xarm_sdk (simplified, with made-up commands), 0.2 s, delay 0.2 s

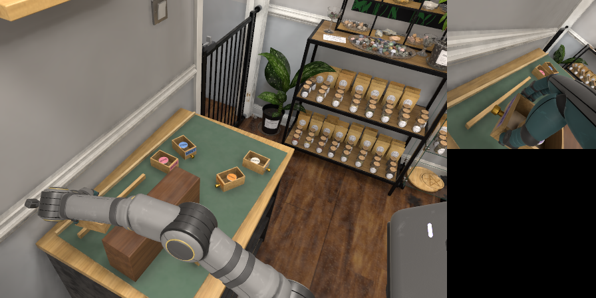R 648 -27 174, 21 4 -98, 18 -98 0, 53, tips 12 6 105, 18 71 105, 4 72 106. Base. Camera 96 311 939, 29 -68 -68, -89 -45 7
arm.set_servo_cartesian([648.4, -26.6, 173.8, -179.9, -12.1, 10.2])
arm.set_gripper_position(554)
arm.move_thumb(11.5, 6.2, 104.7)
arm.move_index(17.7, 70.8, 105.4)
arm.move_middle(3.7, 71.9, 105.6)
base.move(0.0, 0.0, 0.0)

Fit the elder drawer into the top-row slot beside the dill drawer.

arm.set_servo_cartesian([647.4, -27.3, 135.1, -180.0, -12.1, 1.4])
arm.set_gripper_position(397)
arm.move_thumb(12.7, 30.1, 101.8)
arm.move_index(17.1, 55.0, 103.5)
arm.move_middle(3.3, 63.0, 104.2)
base.move(0.0, 0.1, 0.0)
